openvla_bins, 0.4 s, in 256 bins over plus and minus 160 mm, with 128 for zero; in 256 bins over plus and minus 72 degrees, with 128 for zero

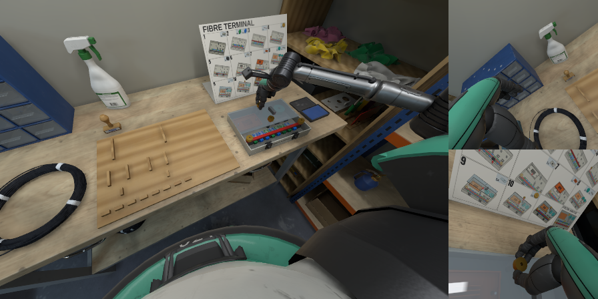R 150 -188 623, -3 58 81, 4 -81 59, 17, tips 15 32 124, 24 64 126, 6 64 125, -10 41 57, -22 41 52. L -463 -78 120, -1 57 82, 45 73 -50, 96, tips 15 12 123, 21 -106 124, 4 -106 125, -13 -107 122, -28 -104 102. Base. Head -18 52. Camera 1363, 2 -57 -82

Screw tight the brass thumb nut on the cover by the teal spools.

128 127 129 126 169 186 7 128 126 129 129 130 129 128 129 128 128 129 128 128 128 128 128 128 128 128 128 128 255 128 128 128 128 128 128 128 128 128 128 128 128 128 128 128 128 128 128 128 128
